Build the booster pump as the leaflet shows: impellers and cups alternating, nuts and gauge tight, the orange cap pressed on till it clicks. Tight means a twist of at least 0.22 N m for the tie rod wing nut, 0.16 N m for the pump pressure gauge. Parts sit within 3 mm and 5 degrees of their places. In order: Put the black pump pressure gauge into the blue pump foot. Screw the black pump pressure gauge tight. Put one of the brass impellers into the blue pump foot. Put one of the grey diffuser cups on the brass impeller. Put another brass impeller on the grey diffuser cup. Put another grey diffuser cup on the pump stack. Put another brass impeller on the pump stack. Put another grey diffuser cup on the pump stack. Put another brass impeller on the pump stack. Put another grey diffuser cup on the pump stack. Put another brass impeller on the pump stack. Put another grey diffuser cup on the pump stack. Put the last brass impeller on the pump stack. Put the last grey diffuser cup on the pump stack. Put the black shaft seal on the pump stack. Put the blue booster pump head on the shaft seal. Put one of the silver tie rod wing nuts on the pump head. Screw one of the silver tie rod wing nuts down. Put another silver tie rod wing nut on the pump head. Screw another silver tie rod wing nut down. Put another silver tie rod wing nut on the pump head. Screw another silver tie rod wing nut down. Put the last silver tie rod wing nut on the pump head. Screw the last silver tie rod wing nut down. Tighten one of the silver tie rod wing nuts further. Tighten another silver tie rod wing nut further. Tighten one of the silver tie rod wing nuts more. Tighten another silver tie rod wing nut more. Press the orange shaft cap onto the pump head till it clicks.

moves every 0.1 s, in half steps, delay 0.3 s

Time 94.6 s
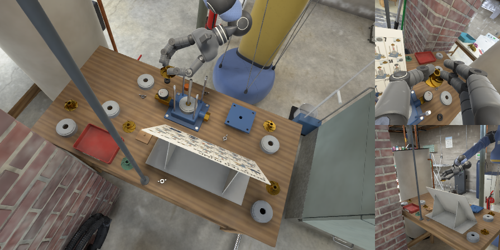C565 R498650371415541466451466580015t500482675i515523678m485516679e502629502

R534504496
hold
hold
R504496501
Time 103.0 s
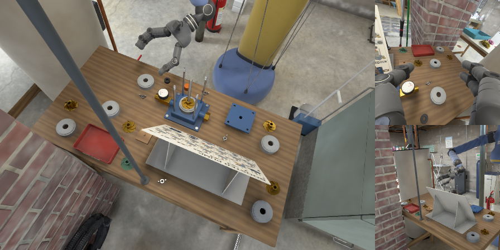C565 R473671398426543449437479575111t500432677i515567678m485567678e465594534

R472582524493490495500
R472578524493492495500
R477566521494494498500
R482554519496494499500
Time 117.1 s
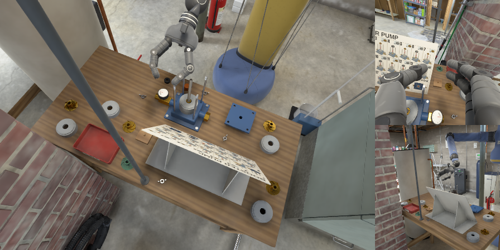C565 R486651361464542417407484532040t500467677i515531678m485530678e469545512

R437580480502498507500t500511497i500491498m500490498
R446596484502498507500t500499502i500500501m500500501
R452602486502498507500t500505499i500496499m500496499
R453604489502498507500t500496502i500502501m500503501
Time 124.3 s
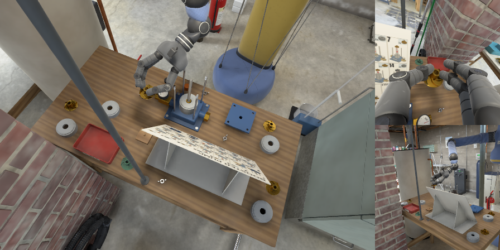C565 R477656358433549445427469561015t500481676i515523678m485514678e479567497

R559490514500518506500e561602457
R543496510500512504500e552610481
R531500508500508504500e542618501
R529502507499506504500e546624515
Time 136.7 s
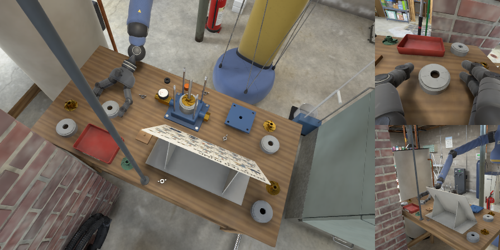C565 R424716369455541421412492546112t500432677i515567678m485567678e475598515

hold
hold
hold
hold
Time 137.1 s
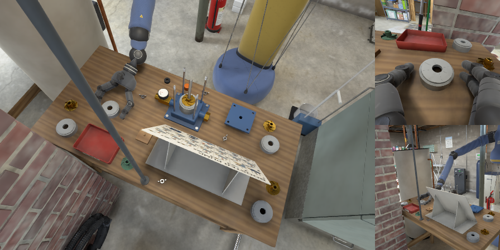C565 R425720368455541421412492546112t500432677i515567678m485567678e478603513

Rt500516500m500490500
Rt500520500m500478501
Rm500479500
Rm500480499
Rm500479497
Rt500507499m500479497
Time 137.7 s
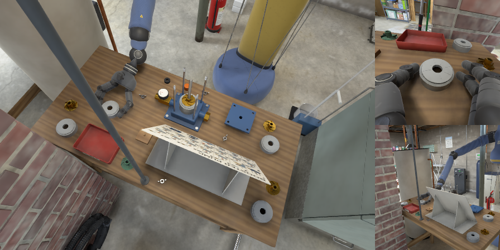C565 R425720368455541421412492546089t500448677i515567678m485553679e478603513

Rt500513497m500479496
Rt500518496m500479496
Rt500521496
Rt500523497m500479496
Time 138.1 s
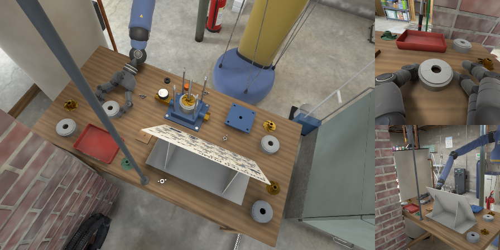C565 R425720368455541421412491546084t500448677i515567678m485543678e478603513

Rt500525497m500479496
Rt500523498m500479496
hold
R502490501
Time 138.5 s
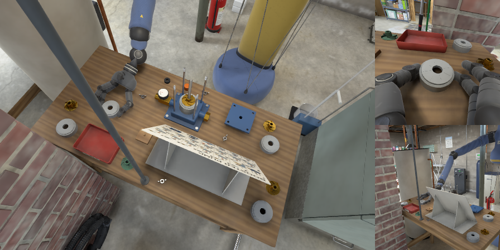C565 R425720368455541421412491546082t500452676i515567678m485546678e478603513

R504478501
R511460500500500500500
R521444501
R536424501
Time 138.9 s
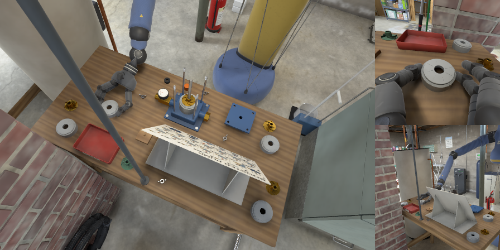C565 R425719368455541421412491546080t500455677i515567678m485549678e478602513

R549414499500498500500
R562406500500496500500
R573404500
R580402498
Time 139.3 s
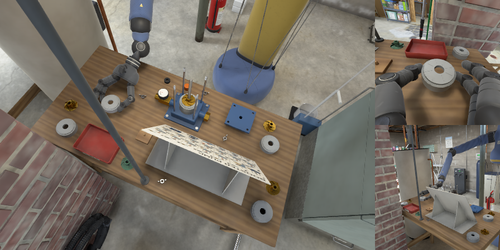C565 R431706369455541421412491546080t500455677i515567678m485549678e472593517

R582406499500496500500
R584404500
R581402501500496500500
R582404499
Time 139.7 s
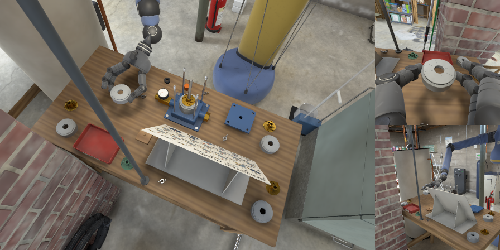C565 R446686369456541420411491545080t500455677i515567678m485549678e466578522

R584406500e495450502
R585416500500498500500
R591428498500496500500
R601452500
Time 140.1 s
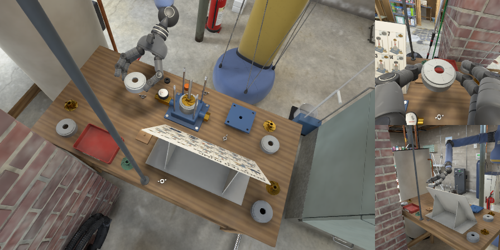C565 R466664369458541419410491543080t500455677i515567678m485549678e462562526

R607468500500498500500
R611488501
R610500499500498500500
R596508500500496500500
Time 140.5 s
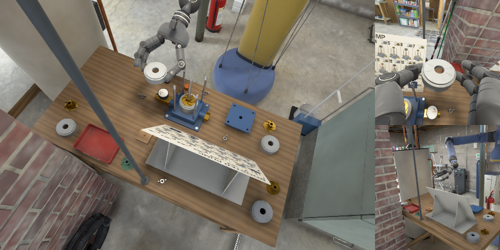C565 R484653369459541418409492541080t500455677i515567678m485549678e463558525

R577506501
R551502502
R533500502
hold
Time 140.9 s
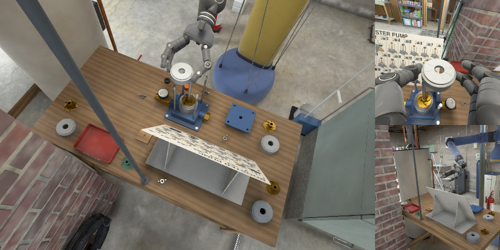C565 R506654370461541418408492539080t500455677i515567678m485549678e466560517

R506496500
hold
hold
R504500500500498500500
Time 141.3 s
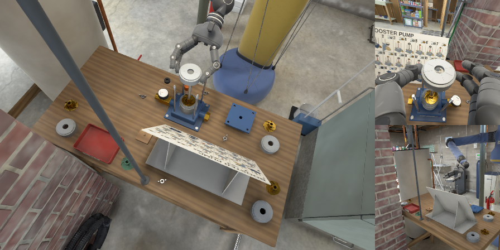C565 R511654370461541417408492539080t500455677i515567678m485549678e468562514

R504502500502496501500
R504506500502494501500
R506512500502492501500
R507524498503492499500
R508536497501492498500
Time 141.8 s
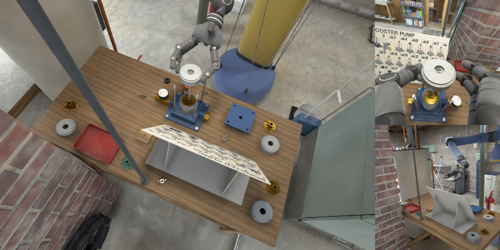C565 R511655369462541417408491538080t500455677i515567678m485549678e468561513

R504552500
R504560501500498500500
R504566501
R503566499
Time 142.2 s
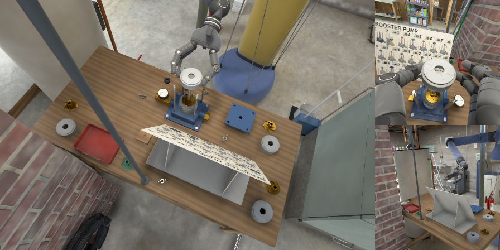C565 R512660369467543416406491532080t500455677i515567678m485549678e469562513

R504570501
R506568502
R504558501t500496500
R504548501t500493500
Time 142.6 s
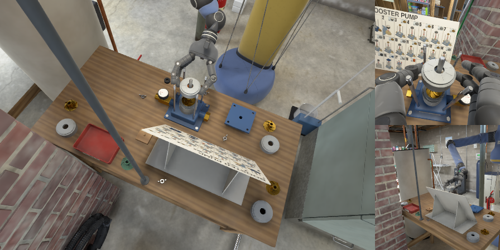C565 R512675369468543415405492531080t500455677i515567678m485549678e472568508

R502532501t500492499m500479497
R506520502t500500499m500485498
R508506501t500507499m500488498
Rt500514500m500489499
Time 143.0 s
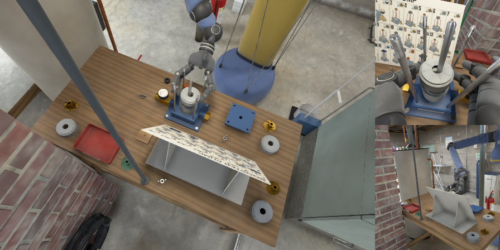C565 R512689369468542415405492531085t500448677i515567678m485544678e475576504

hold
R506498500t500506501
Rt500508500m500487498
R502500501500500504500t500510500m500488499
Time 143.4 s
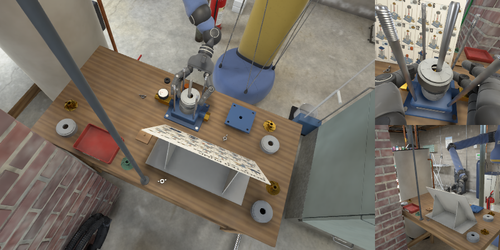C565 R512692369468542415405491531084t500447676i515567678m485542678e476577503

R499504502498500510500t500513499
R499508502498500512500t500516498m500489499
R500506500496500511500t500517497
R499504502496500509500
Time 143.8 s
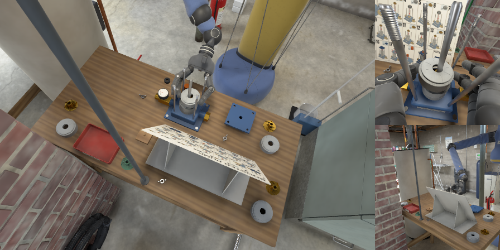C565 R512692369468542415406490531083t500449677i515567678m485544679e477577503

R502506501
R502508501499502502500
R501496503500500500500
hold
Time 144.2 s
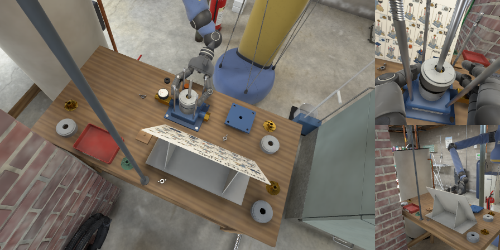C565 R512694369465538414406483531081t500454676i515567678m485548679e480577498

hold
hold
hold
hold
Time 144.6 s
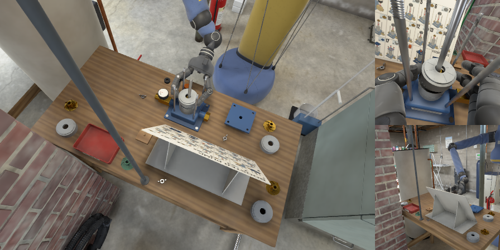C565 R511694369465537414407483531080t500455676i515567678m485549679e480577498

R502498501499502502500
R503498499
R503500499
hold
R506500502
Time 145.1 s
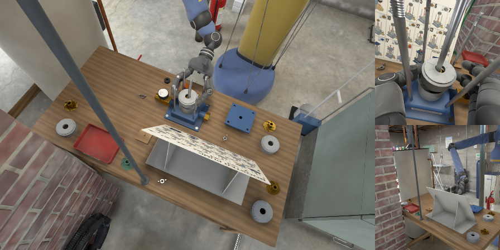C565 R511694369464537414407483532080t500455676i515567678m485549679e480578498

R505500504
R502500505
R500498504
R499500504
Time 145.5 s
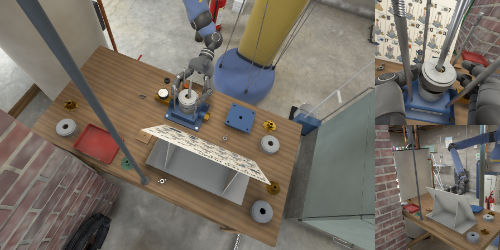C565 R512694369464537414407483532080t500455676i515567678m485549679e480578498

hold
R499500502
R498500499
R501498498
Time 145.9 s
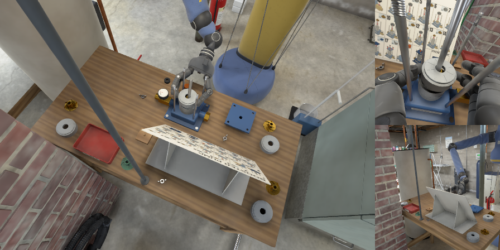C565 R511694369464537414407483532080t500455676i515567678m485549679e480578498

R503500499
R503500499
R504498500
R506500502
R505500504
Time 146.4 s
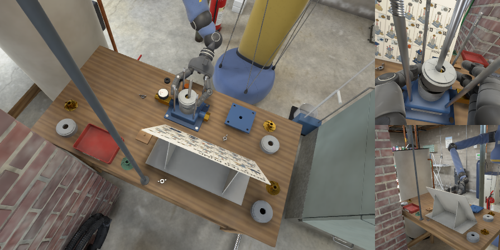C565 R511694369464537414407483532080t500455676i515567678m485549679e480578498

R502498505
R500498504
R500500504
R499500504
R497498501
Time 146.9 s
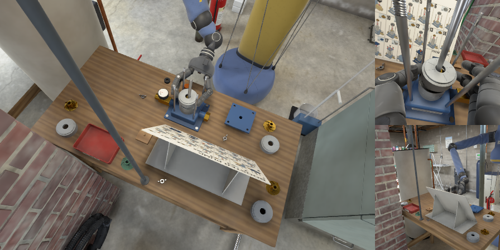C565 R512694369464537414407483532080t500455676i515567678m485549679e480578498

R500500500
R501500498t500494501m500485499
Rt500491501m500486499
R504500500t500490501m500488499
R506498500t500496500
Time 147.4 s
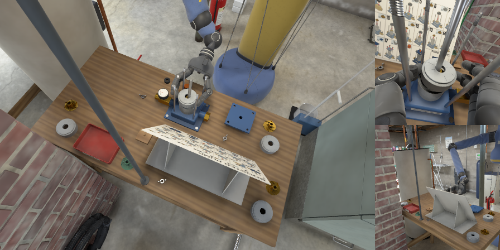C565 R511694369464537414407483532080t500455676i515567678m485549679e480578498

R506496502t500505500m500493500
Rt500508500
Rt500511499m500492499
Rt500515498m500491499
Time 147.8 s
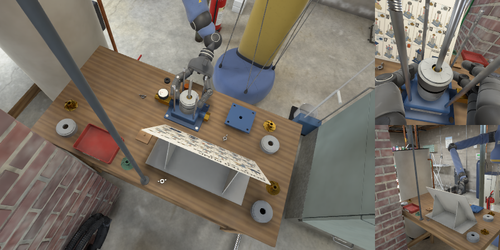C565 R511695369463537415407483532087t500444677i515567678m485542679e480578498

Rt500518497
Rt500520496
R502502501t500519496
R502506501502498501500t500518497m500487499
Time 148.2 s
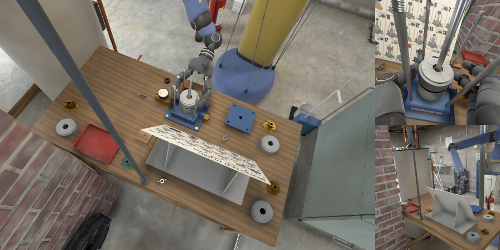C565 R511695369464537414407483532083t500449677i515567678m485543680e480578497

R499508502
R499508502
R502496501t500496501m500486499
R499492502t500494502m500487499
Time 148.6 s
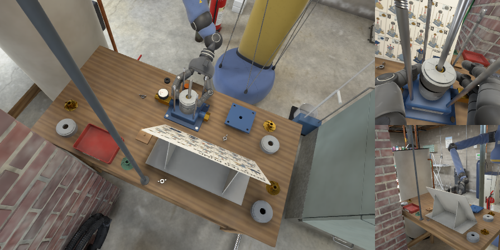C565 R512696369464537414407482531080t500454676i515567678m485548680e481578497

Rt500493502m500488499
Rt500499501
Rt500506500m500493499
Rt500512499m500492500
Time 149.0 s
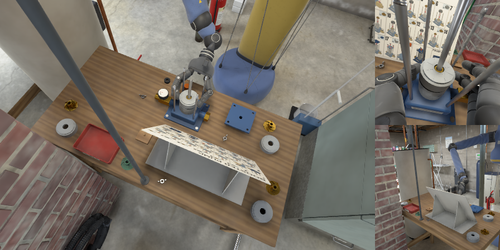C565 R511696369464537414407482531084t500449677i515567678m485544680e480578497

R504498500
R505500498t500506498
R506500496t500507497
R507500498t500509497
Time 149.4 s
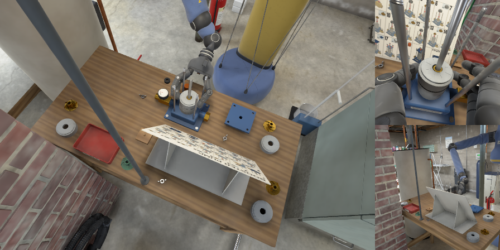C565 R511696369464538414407482531084t500448678i515567678m485543680e480578497

R510500502t500511497
R509500505t500511499
R503500508t500511500
R500500506
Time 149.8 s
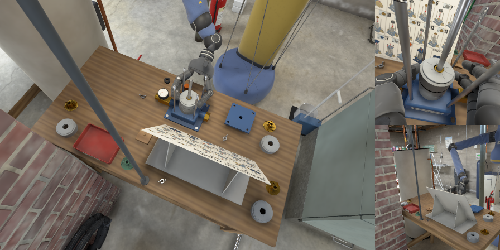C565 R512696369464537414407482531083t500451676i515567678m485545681e481579497

R498500506t500499502
R495500502m500488499
R494500500
R500500496t500504500
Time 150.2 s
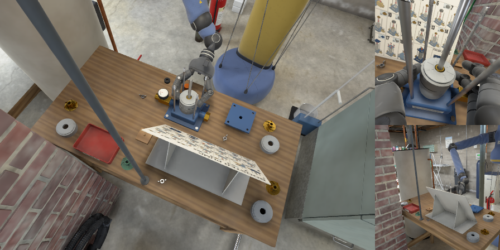C565 R512696369464537414407482531082t500453676i515567678m485547681e481578497

R503498493t500508499
R507498494t500512498m500491500
R510498497
R507498503
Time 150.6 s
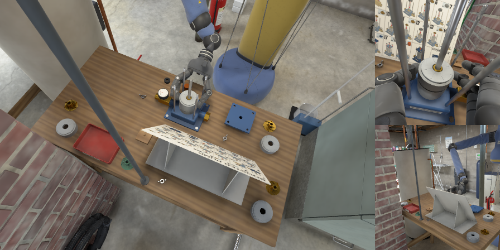C565 R511697369464537414407482531084t500448678i515567678m485543681e481579497

R504498506t500502500
Rt500503500
Rm500489499
Rt500506499
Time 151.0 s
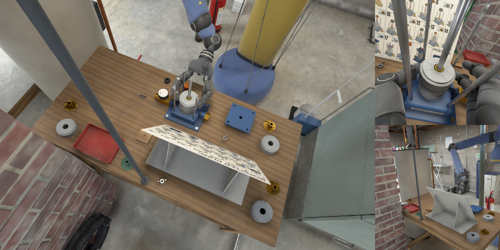C565 R512697369464537414407482531082t500451677i515568678m485545682e481579497

Rt500508499
Rt500505500m500493500
Rt500501500m500498500
Rt500498500i500501500m500501500
Rt500497500i500503500m500502500
Rt500496500i500504500m500503499
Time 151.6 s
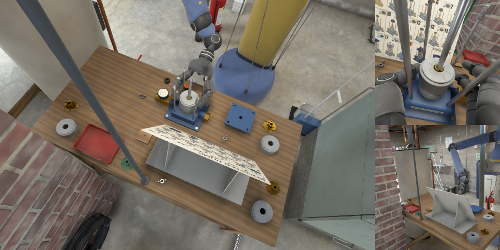C565 R512697369464537414407482531083t500450677i515567678m485545682e481579497

Rt500494500i500506500m500506499
Rt500493500i500506500m500511497
Ri500502500m500513497
Ri500498500m500508498
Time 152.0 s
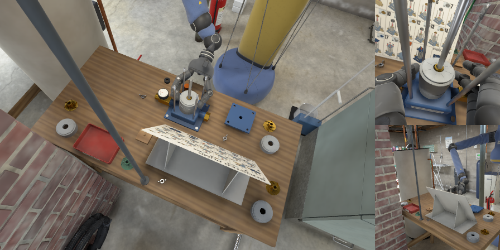C565 R512697369464538414407482531090t500447677i515570678m485548682e481579497

Ri500495500m500503499
Ri500494500m500499499
Ri500493500
Ri500493500
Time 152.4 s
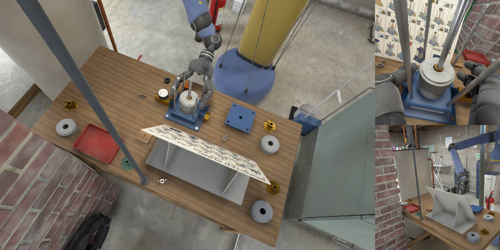C565 R512697369464538414407482531103t500441677i515572678m485560679e481579497

Ri500494500
hold
hold
R502488501i500498500
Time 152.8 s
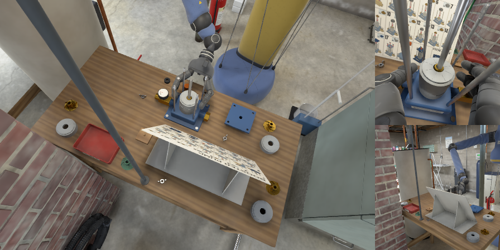C565 R512697369464538414407482531098t500440677i515564678m485558678e481579497

R504474500
R504452500
R504432501
R502410501
R503398499
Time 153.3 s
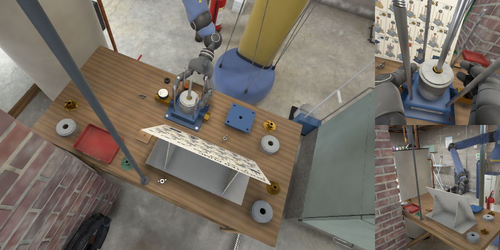C565 R512695369464537414407482531097t500440677i515561678m485558678e480577497

R503392499
R504394500
R502406501i500498500
R502422501
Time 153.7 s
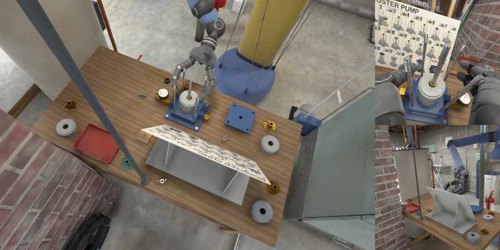C565 R512677369464537414407482531097t500440677i515561678m485558678e475566503

R504448500i500498500e497460503
R503466499
R504484500
R502494501
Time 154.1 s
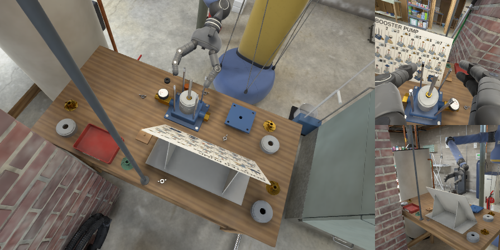C565 R512657369464538414407482531096t500440677i515560678m485558678e470557510

hold
hold
hold
Rt500495501i500504501m500505501
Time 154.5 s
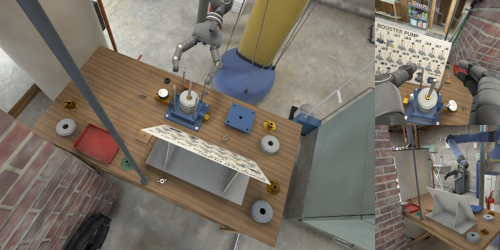C565 R512653369464538414407482531096t500440677i515559678m485558678e470552509

Rt500489503i500515502m500515502
Rt500474501i500525501m500525501
Rt500477500i500524499m500525499
Ri500515498m500516498
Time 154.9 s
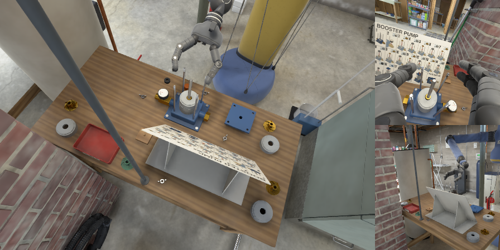C565 R512653369464538414407482531102t500437678i515562679m485562679e470552509

Rt500490498i500507499
Rt500494498
Rt500498499
R504496501t500505500i500496500m500496500e497512507
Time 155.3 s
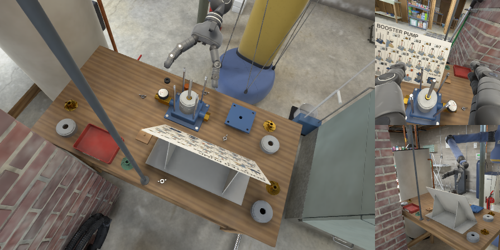C565 R512653369464538414407482531152t500412678i515589678m485589679e470552509

R504486501t500512500i500488500m500489500
R502476501i500489500m500489500
R503462499t500509499i500490499m500490499
R506462502t500507499i500490499m500490499
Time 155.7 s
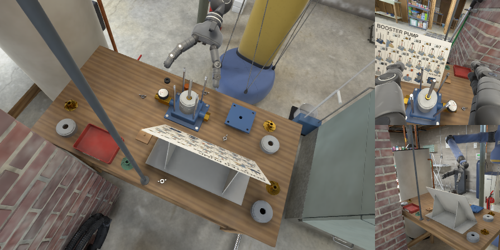C565 R512653369464538414407482531152t500411677i515587679m485587679e470553510

R506462502t500507500i500489500m500489500
R503470499t500506500i500488500m500488500
R501484498t500507500i500488500m500488500
R502494501t500507500i500488500m500489500
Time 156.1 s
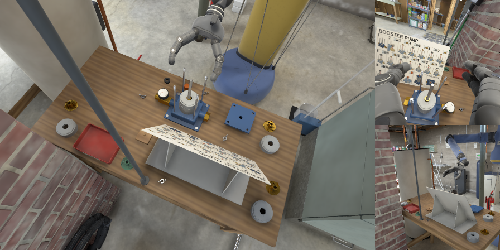C565 R512645369464538414407482531125t500424677i515572678m485572678e468551513

Rt500508500i500488500m500488500
Rt500508500i500488500m500488500
Rt500509500i500488496m500488496
Rt500509500i500488490m500488490 B502499502
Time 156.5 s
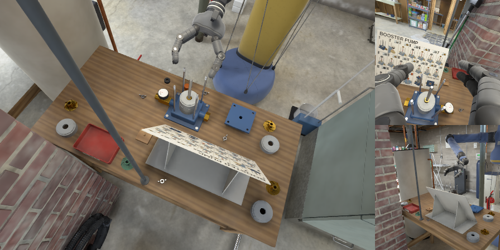C565 R512643369464538414407482531102t500433677i515557678m485558678e468550514

Rt500510500i500487483m500487483 B507497508
Rt500509500i500489487m500489487 B515495517
Rt500511493i500490492m500490492 B523492526
Rt500512488i500492498m500492498 B530489533
